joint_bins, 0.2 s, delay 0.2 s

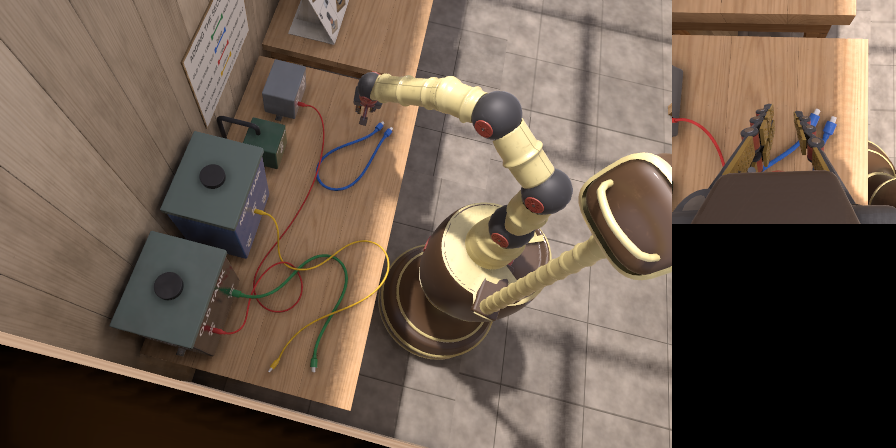R joints 18 2 49 76 -29 42 77, 604 -276 114, 12 -38 -92, -96 -28 -1, 30. Torso joints 109. Base. Camera 347 668 1454, 11 -35 -93, -90 -43 5

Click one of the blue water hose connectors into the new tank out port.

134 129 127 128 141 138 145 58 128 128 128 128
